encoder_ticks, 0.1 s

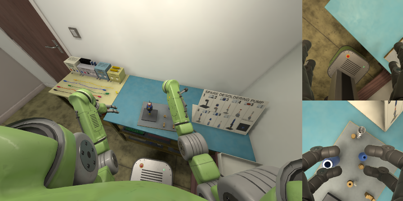R joints -21 -7 70 42 110 123 -62, 560 -137 167, 23 -40 -89, -83 -55 3, 34, tips 18 -25 131, 18 25 131, -18 25 131, -18 -25 131. L joints 35 -40 74 87 127 148 -144, 371 361 187, 18 -2 -98, 60 -79 13, 126, tips 18 74 147, 18 -74 147, -18 -74 147, -18 74 147. Torso joints 770. Base. Camera 104 12 806, 57 9 -82, 15 -99 0
1813,1970,2849,2522,3299,3451,1340,34,18,-25,131,18,25,131,-18,25,131,-18,-25,131,2442,1590,2896,3034,3494,3736,407,126,18,74,147,18,-74,147,-18,-74,147,-18,74,147,770,0,0,2048

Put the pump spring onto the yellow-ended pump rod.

1854,2025,2763,2497,3276,3423,1454,34,18,-25,131,18,25,131,-18,25,131,-18,-25,131,2442,1590,2896,3033,3493,3736,407,126,18,74,147,18,-74,147,-18,-74,147,-18,74,147,770,0,0,2048
